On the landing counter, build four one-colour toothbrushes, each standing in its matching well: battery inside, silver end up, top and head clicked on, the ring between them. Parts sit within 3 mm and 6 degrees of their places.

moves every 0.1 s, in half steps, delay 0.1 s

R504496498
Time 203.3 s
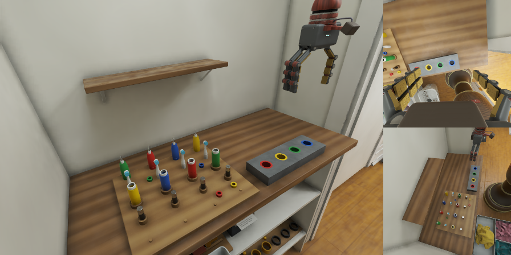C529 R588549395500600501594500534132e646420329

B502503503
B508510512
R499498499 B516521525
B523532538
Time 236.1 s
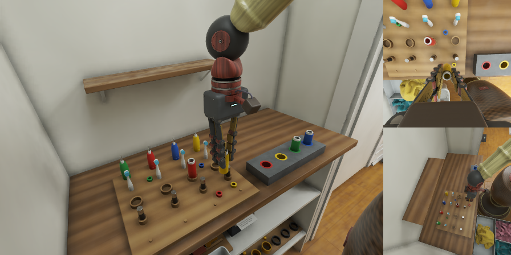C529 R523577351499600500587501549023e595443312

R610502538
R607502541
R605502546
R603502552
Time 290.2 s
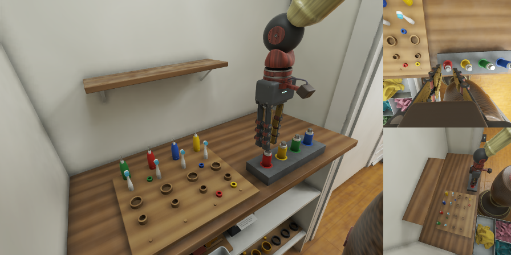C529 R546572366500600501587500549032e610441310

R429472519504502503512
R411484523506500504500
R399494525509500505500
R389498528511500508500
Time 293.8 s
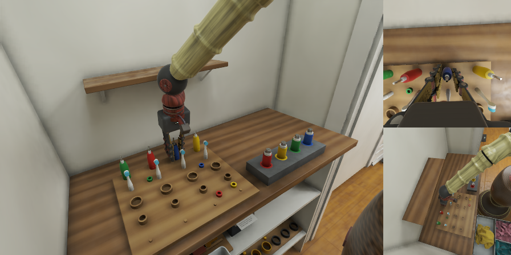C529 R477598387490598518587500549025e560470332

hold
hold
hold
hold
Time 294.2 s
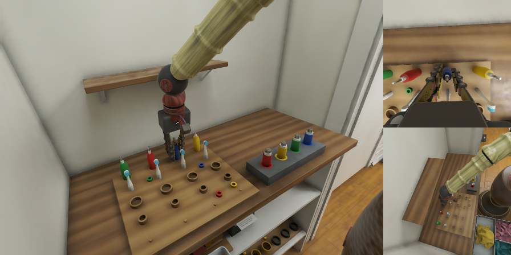C529 R477598387490598518587500549024e560470332

hold
R502474499
R504450500
R509430500
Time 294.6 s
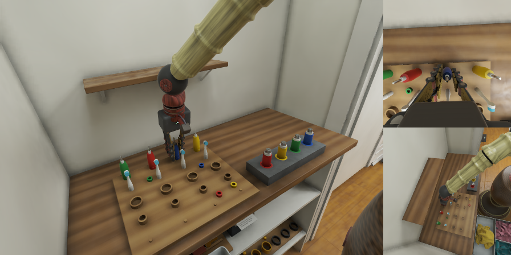C529 R477596387489598518587500549024e561468331

R520428499
R531432500
R545440500
R561454501
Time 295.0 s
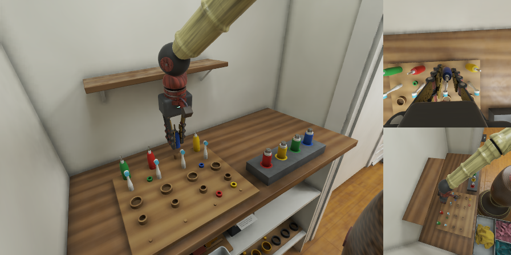C529 R482581387489598518587501549024e569460329

R572462502
R588474502
R599480503
R611488504
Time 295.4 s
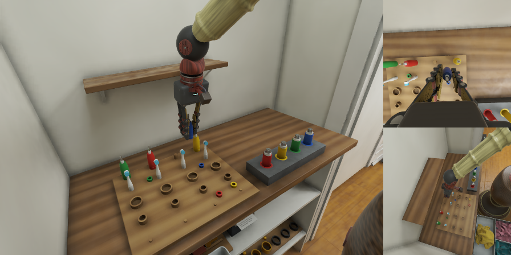C529 R496576388489598518587501549024e581453325

R618490505
R623492502
R623492502
R622492503
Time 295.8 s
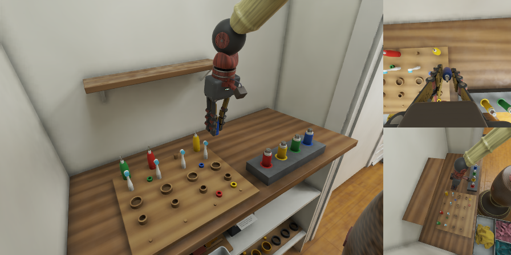C529 R523574388488598518587501549024e596446321

R622492503
R622492503
R624492504
R624492504
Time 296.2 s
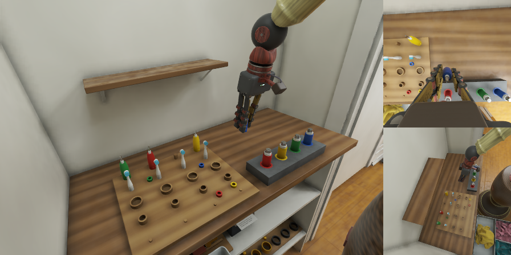C529 R547574389489598518587501549024e610442314

R623492505
R622492503
R622494503
R622494503
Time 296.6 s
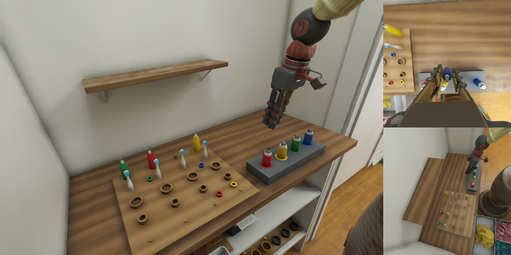C529 R568573390488598518587501549024e620440306

R618494505
R606496504
R589502503
R559510502
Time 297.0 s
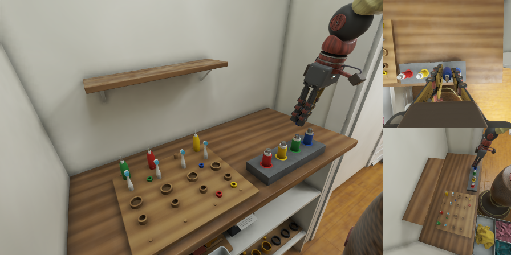C529 R591572390488598518587501549024e625439300

R532518502
R512514501
R504504500500500500500
hold
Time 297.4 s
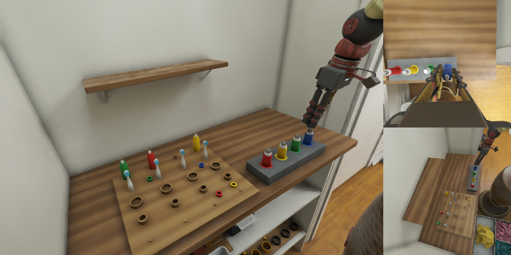C529 R597575391490598518587500549024e625440302

hold
hold
R503506501
R503514501
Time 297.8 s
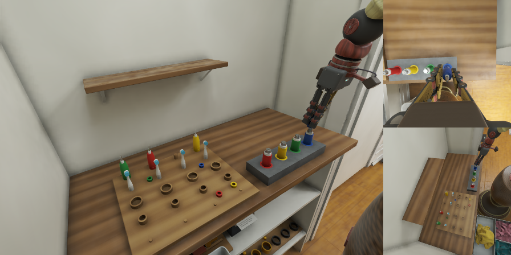C529 R597575391489598518587500549024e625440302

R503520501
R502518499
R503518496
R503518496
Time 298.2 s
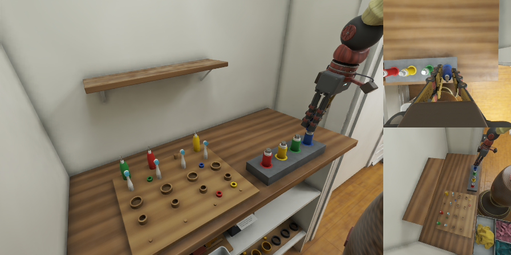C529 R597580391489598518587500549024e624441305

R502510499
hold
hold
hold
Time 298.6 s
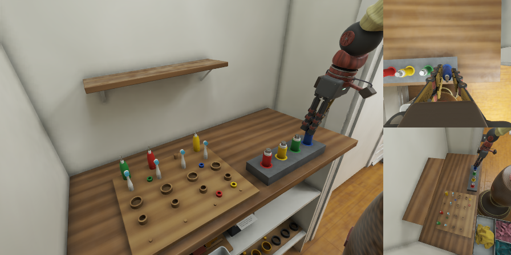C529 R597582391489598518587500549024e624441306

hold
hold
R501498497
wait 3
R502504499
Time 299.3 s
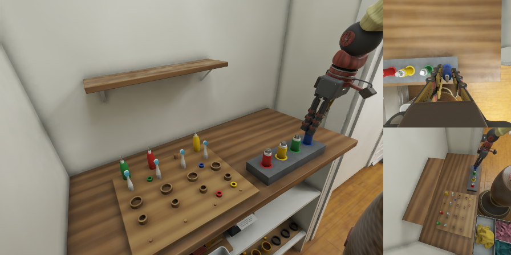C529 R597582391489598518587500549024e624441306

R502512499
R501516497
R501518497
R499520498
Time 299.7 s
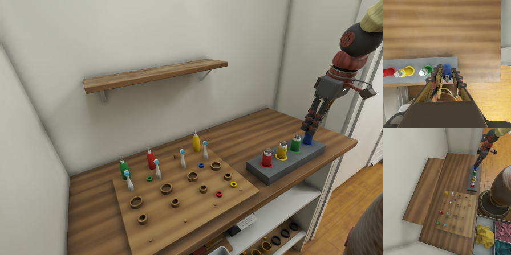C529 R597582391490598519587500549024e624441307

R501518497
R501510497
R501498497
R501488497
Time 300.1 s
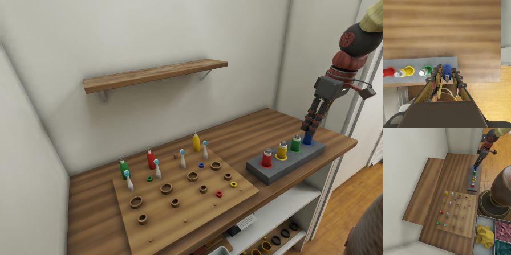C529 R597582391490598519587500549024e624441307

R501482497
R501482497
hold
hold
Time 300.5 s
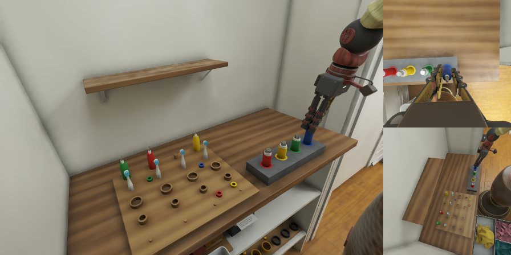C529 R597580391490598518587500549024e624441305

hold
R500504500
R502512499501500502519
R501512497
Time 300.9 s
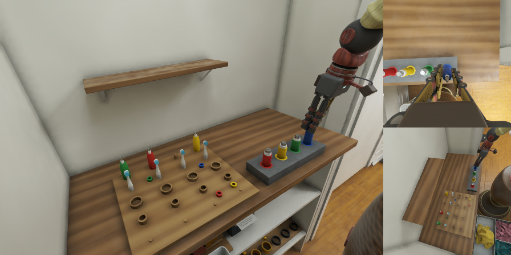C529 R597582391490598518587500549024e624441306

hold
hold
hold
hold
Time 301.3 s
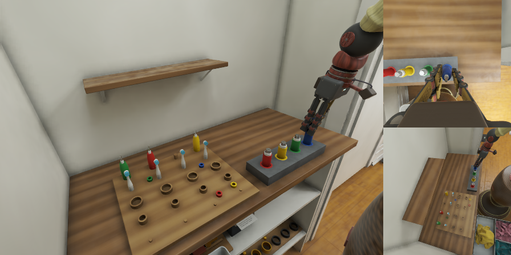C529 R597582391489598519587500549033e624441306

R502498499
hold
hold
hold
R502470499
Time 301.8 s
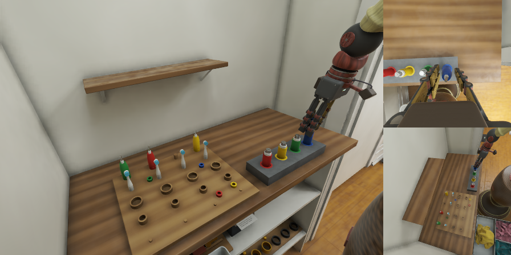C529 R597582391489598519587500549043e624441307

R502440499
R500412500
R499406498
R496412500
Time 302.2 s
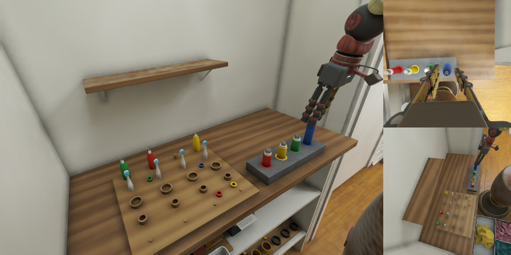C529 R597566391489598519587500549043e627439296

R490426498
R478440495
R465446493
R453456490
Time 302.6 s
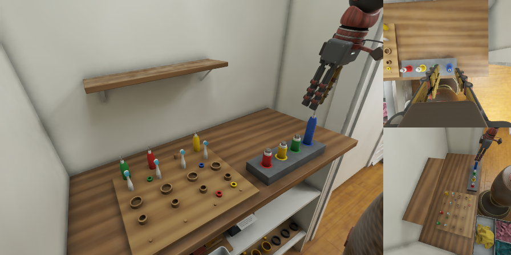C529 R591554390489598519587500549043e629437290

R443468488
R430482485
R416490483
R404500480
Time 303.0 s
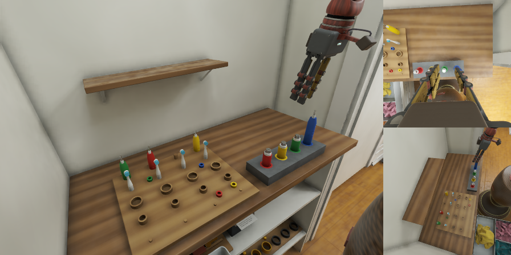C529 R576551387490598519587500549043e629437291

R394508479
R388514477498498501500
R388516477
R388514477
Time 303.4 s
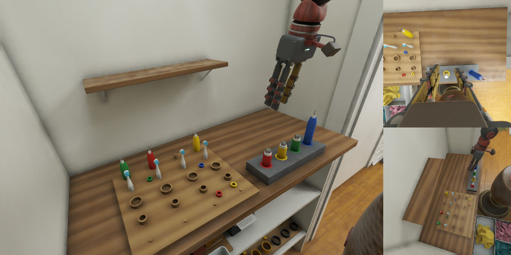C529 R556553383491598518587499549043e623437300

R388514477
R390514476
R391516478
R389516479
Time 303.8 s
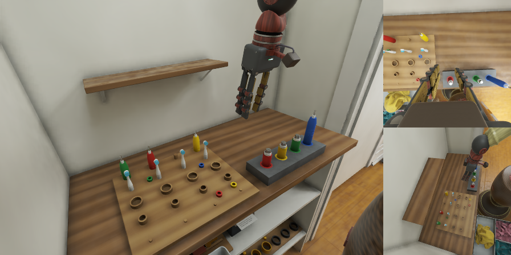C529 R533557378491598518587499549043e611439308

R389516479
R389514479
R389514479
R389514479
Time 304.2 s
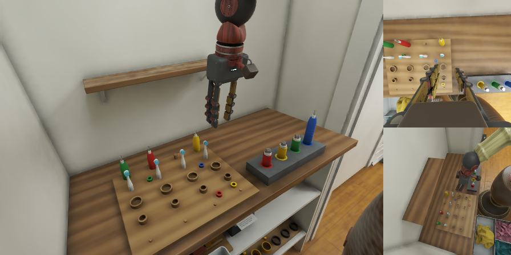C529 R510560374491598518587499549043e596443314

R389514479501500502500
R389514479
R389514479
R389516479
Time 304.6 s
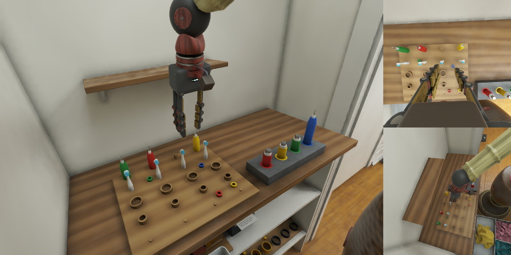C529 R487564369491598518587499549043e579450317

R389514479
R389514479
R390514480
R390514480
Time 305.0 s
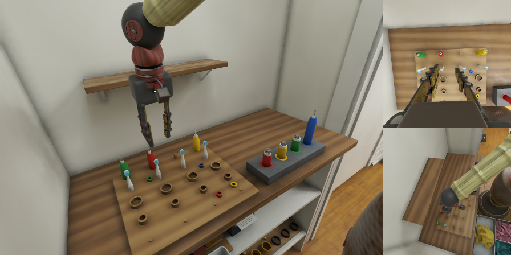C529 R463567365491598518587499549043e562460318

R395516480
R406514481
R423516484
R451518491
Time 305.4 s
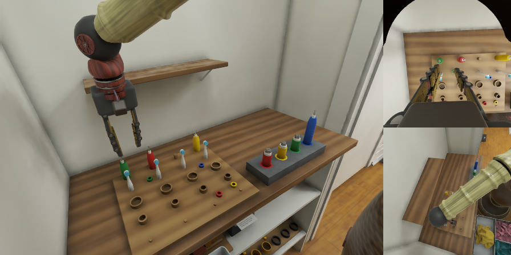C529 R443571361491598518587499549043e547473319

R476520496
R496514500
hold
R503496501
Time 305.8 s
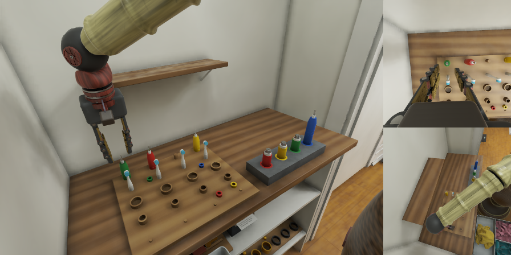C529 R440574360490598518587500549043e544476319

hold
hold
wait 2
R506494499
hold
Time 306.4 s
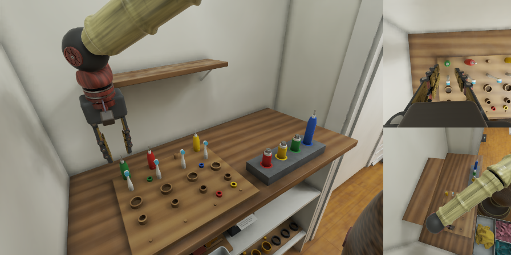C529 R440574360490598518587500549043e544476319

hold
R504496500
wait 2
R502518504
R500544509
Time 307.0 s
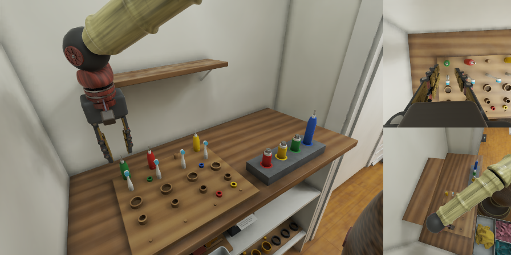C529 R440575361490598518587500549043e544476319

R497570513
R495574516
R495570513
R497562513
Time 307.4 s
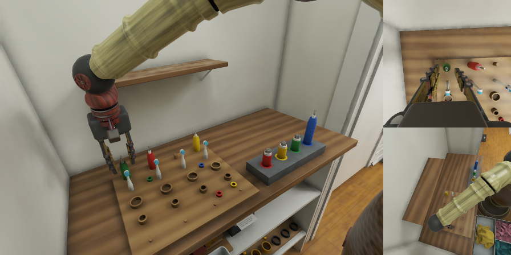C529 R438590364491598518587499549043e540484322

R497546508
R501532506
R501512502
hold
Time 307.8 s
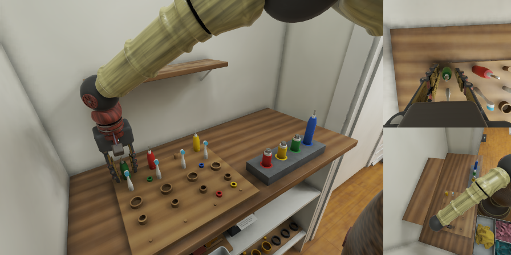C529 R438598365490598518587500549043e538488323

hold
R504496498500500500460
R503496501500500500460
R503496501500500500460
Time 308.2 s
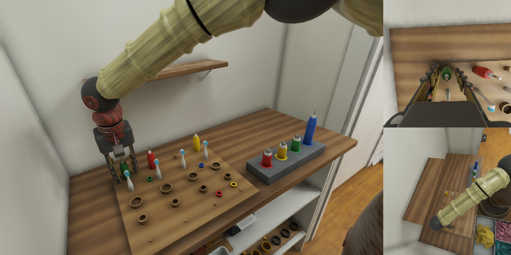C529 R438598365490598518587500549040e537488323

hold
R504496498501500502463
hold
hold
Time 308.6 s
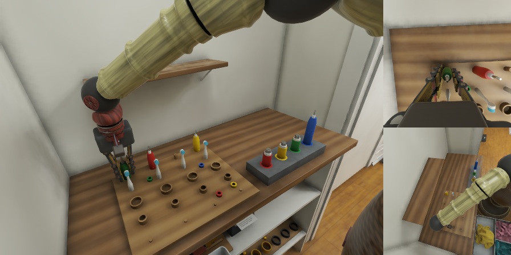C529 R438598365489598519587500549025e538488323

hold
hold
hold
hold
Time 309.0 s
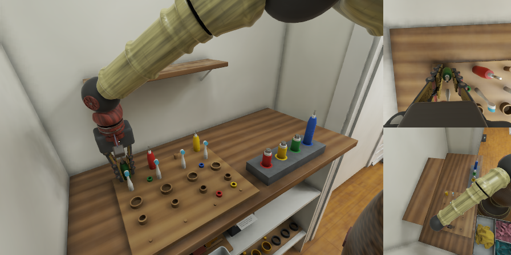C529 R438598365490598519587500549024e538488323

hold
R503476501
R504454500
R511432495
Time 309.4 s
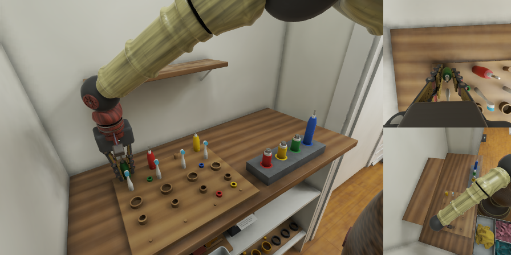C529 R438593365489598519587500549024e539486323

R522430491
R536432491
R548440494499500498500
R562450499
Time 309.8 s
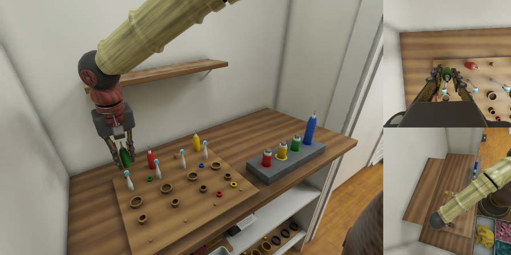C529 R445581363489598519587500549024e546476321

R574458501
R588470506
R598476510
R612484514
